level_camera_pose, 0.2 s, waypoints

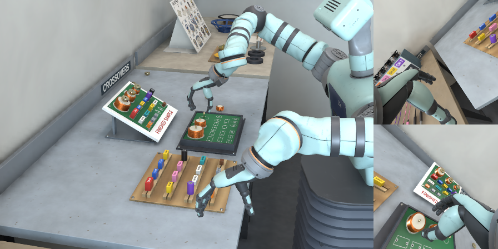R 49 568 1382, 0 100 0, -87 0 50, 44, tips 13 11 105, 18 67 106, 3 67 106. L 83 545 788, 0 100 0, 100 0 -5, 81, tips 13 10 103, 18 -89 104, 3 -90 105. Base. Camera 1538, 0 41 91, 100 -1 0
R512642596500600500413500550044t500500500i500500500m500500500 L521636447500600500600500495081t500500500i500500500m500500500 B500500500

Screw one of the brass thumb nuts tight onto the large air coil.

R513644609500600500413500550039t500506499i499496500m500497499
